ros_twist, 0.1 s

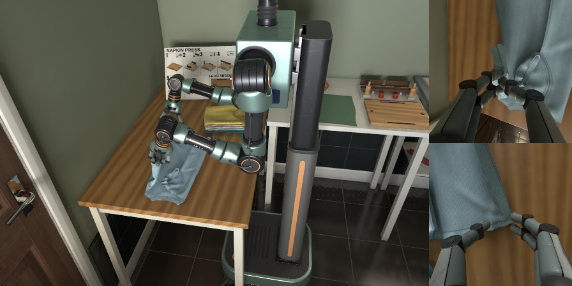R 513 -139 843, 19 24 -95, 98 -7 17, 34, tips 0 -26 145, 12 25 147, -12 25 146. L 458 161 891, 37 -25 -89, -92 -3 -38, 0, tips 0 4 144, 12 -5 148, -12 4 144. Base. Camera -28 1102 1740, 20 -77 -60, -98 -21 -5

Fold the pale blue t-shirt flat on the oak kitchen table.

right_twist: {linear: {x: 0.039, y: -0.005, z: -0.009}, angular: {x: -0.02, y: 0.18, z: -0.10}}
right_gripper: {position: 0.034}
right_thumb: {thumb_x: 0.000, thumb_y: 0.000, thumb_z: 0.000}
right_index: {index_x: 0.000, index_y: 0.000, index_z: 0.000}
right_middle: {middle_x: 0.000, middle_y: 0.000, middle_z: 0.000}
left_twist: {linear: {x: -0.041, y: -0.003, z: -0.002}, angular: {x: -0.04, y: -0.08, z: 0.04}}
left_gripper: {position: 0.000}
left_thumb: {thumb_x: 0.000, thumb_y: 0.000, thumb_z: 0.000}
left_index: {index_x: 0.000, index_y: 0.000, index_z: 0.000}
left_middle: {middle_x: 0.000, middle_y: 0.000, middle_z: 0.000}
cmd_vel: {linear: {x: 0.000, y: 0.000}, angular: {z: 0.00}}
